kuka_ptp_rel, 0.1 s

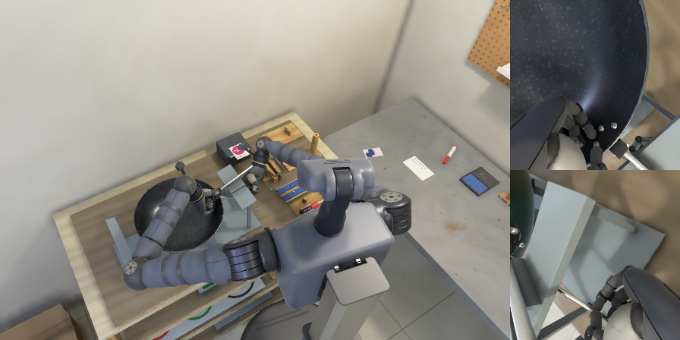R joints 60 -1 -65 38 100 -94 25, 466 71 110, -95 24 -22, 31 53 -79, 0, tips 18 41 105, 19 56 107, 7 45 63, -11 43 56, -22 42 51. L joints 36 61 -41 117 81 -78 137, 461 197 180, 12 -86 -49, -3 -50 87, 4, tips 18 -33 106, 18 -61 107, 6 -43 74, -10 -40 66, -21 -39 59. Torso joints 730. Base. Camera -417 386 1478, 58 -22 -78, -33 -94 2

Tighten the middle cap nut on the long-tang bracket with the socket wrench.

R: PTP_REL {A1 -0.04, A2 0.07, A3 0.04, A4 -0.17, A5 -0.02, A6 -0.06, A7 -0.25}
L: PTP_REL {A1 -1.84, A2 1.44, A3 0.37, A4 1.71, A5 -2.78, A6 3.88, A7 -3.02}
L: GRIP(4.9)
